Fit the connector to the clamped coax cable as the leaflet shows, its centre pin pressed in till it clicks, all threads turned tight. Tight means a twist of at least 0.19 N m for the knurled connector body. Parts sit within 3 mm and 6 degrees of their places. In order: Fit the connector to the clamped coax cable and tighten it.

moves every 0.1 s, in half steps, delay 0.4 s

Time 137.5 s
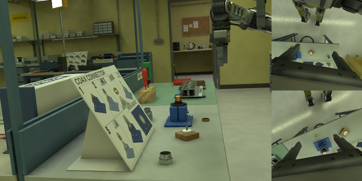C509 R584527551500600500460500408110e633484603 L594495484500600500461500408110e586456414

hold
B500500503
B501500511
B502500523
R499500499 B502500534
B503500544
B503500554
R499500499 B504500562
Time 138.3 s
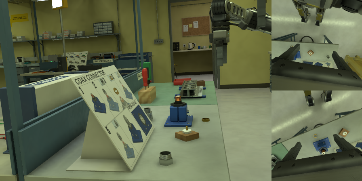C509 R582527550500600500462500407110e631484603 L594494483500600500463500407110e587456413

L500500497 B504500569
B505501574
B505501577
B505500579
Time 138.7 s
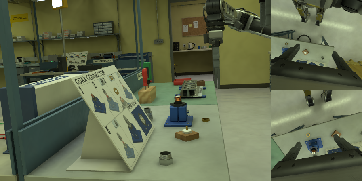C509 R573527538500600500476500403110e616484598 L595495474500600500476500403110e596456405

B505500580
B505500578
B505501574
B505500570
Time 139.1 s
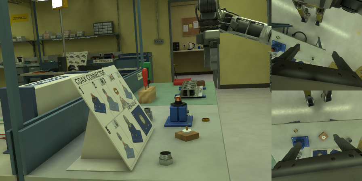C509 R563527517500600500498500400110e592484585 L598495459500600500498500400110e614457392

B504500564
B503500556
B503501546
B503500536
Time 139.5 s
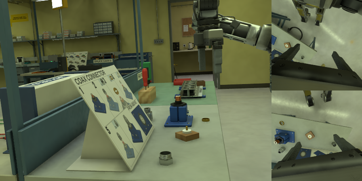C509 R557527494500600500521500402110e570484567 L605495445500600500521500402110e636457384

L499500501 B502500526
R500500503 B501500514
hold
hold
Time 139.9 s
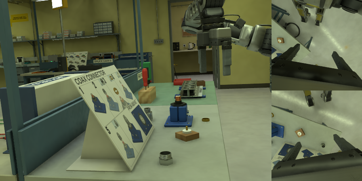C509 R557527478500600500536500407110e557484550 L612494437500600500536500407110e653457382

R499500501
hold
hold
R490510496500498500460
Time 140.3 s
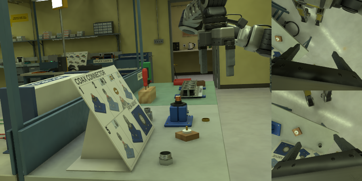C509 R557527474500600500539500408110e553484545 L613494436500600500539500408110e658457381

R477520492500496500460
R460534486500494500460
R447546479500492500478
R436558477500492500500
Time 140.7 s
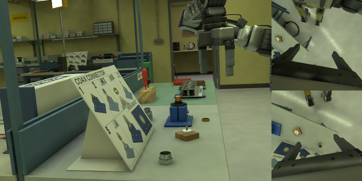C509 R557527474500600500539500408110e554484546 L613494436500600500539500408110e658457382

R429564473500490500500
R425566471499490501500
R425566471500490503500e494530463
R426566473500488503500e495532459
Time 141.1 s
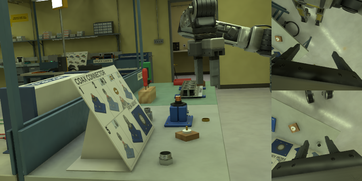C509 R547535471500600500544500410055e552488543 L613494436500600500539500408110e658457382

R426564473500488500500e498534453
R430564474500490500500e501534450
R437562475499490501500
R456560482
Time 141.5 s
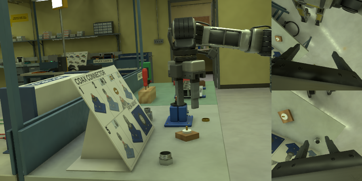C509 R532549465500600500550500414055e550496536 L613494436500600500539500408110e658457382

R474556492
R489546497
R497534497
R500518497
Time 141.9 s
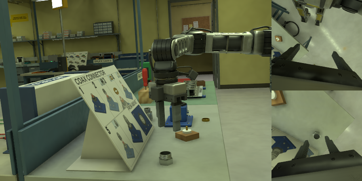C509 R518563460501600500557500418055e550503525 L613494436500600500539500408110e658457382

hold
hold
R499512501500498500500
R497526500500496500500
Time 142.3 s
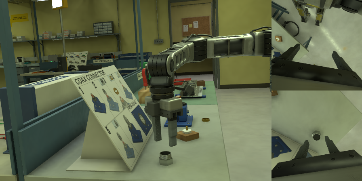C509 R516572459500600500557500418055e550509522 L613494436500600500539500408110e658457382

R499540499
R499544499500498500500
R499540501
R500530500
R500516500
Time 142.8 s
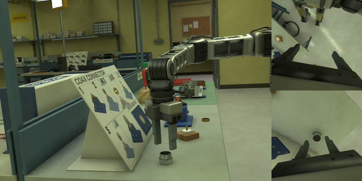C509 R515575459500600500558500419055e550511522 L613494436500600500539500408110e658457382

hold
hold
R501500499500500500468
hold
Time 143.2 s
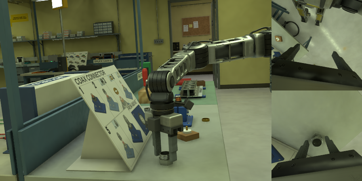C509 R515583459500600500559500419055e551515520 L613494436500600500539500408110e658457382

hold
hold
hold
hold
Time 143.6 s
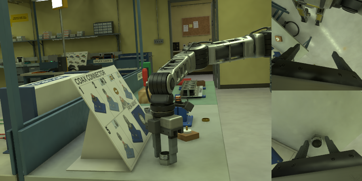C509 R515584459500600500559500419055e551516520 L613494436500600500539500408110e658457382

R500484500500502500500e499484501
R500466500500506500500
R499440501500512500500
R501422504500514500500
R503406514500516500500
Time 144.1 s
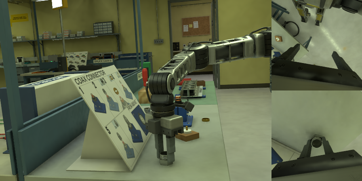C509 R515583459500600500558500419035e551515520 L613495436500600500539500408110e658457382

R507404530500520500500
R512416554500520500500e495450562
R518436576500520500500
R521460593501520499500
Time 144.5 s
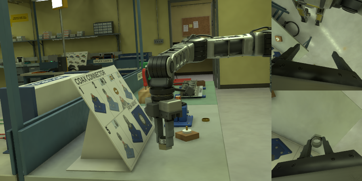C509 R515570459500600500551500414035e550509522 L613494436500600500539500408110e658457382

R524480602501520499500
R522490606501520499500
R524494607500520500500
R524494607500520500500e531500600
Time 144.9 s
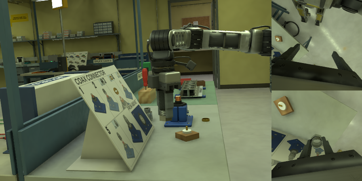C509 R518554472499600500538500408035e549499535 L613494436500600500539500408110e658456381

R525494606501520499500e539498597
R525496606500520497500e545500591
R525494606500520497500e552506590
R524494607501520499500
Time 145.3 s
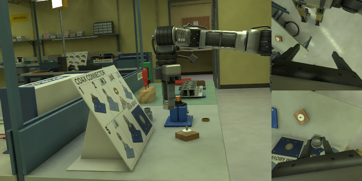C509 R524551495499600500524500403035e553499558 L613494436500600500539500408110e658457381

R522494606500520500500
R522494606500520500500
R524494604501520499500
R524494604501520499500
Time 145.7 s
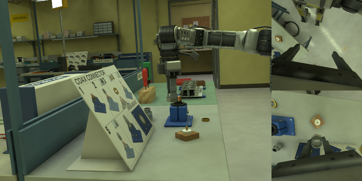C509 R529550517500600500509500400035e562499578 L613494436500600500539500408110e658457381

R524494604501520501500
R524494602501518501500
R522496592501516499500
R516506572501512499500
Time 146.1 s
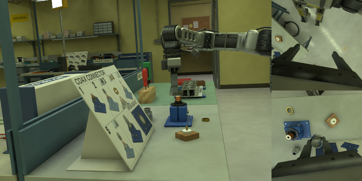C509 R534549540500600500494500400035e577503594 L613494436500600500539500408110e658457381

R509518551501510499500
R505526527
R503528511
R500518503
